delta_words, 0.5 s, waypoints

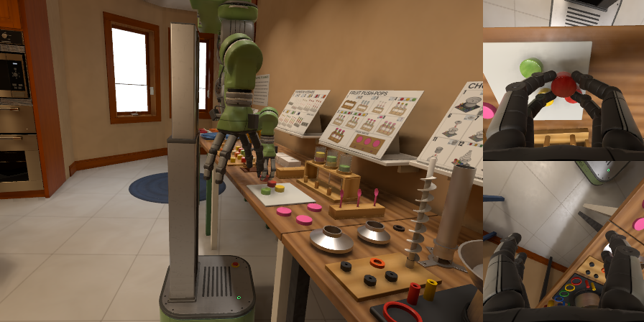R -4 177 621, 0 100 0, 65 0 76, 126, tips 18 -74 147, 18 74 147, -18 74 147, -18 -74 147. L 119 349 1147, 0 100 0, -26 0 97, 22, tips 19 19 146, 18 -19 146, -18 -19 146, -18 19 146. Base. Camera 415, 1 24 97, 100 -5 0

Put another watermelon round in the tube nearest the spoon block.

R right 1i500500500m500500500 L right 141 up 117 near 19 cw 4 close 15t500497499i500504498m500504499r500496499 B500500500
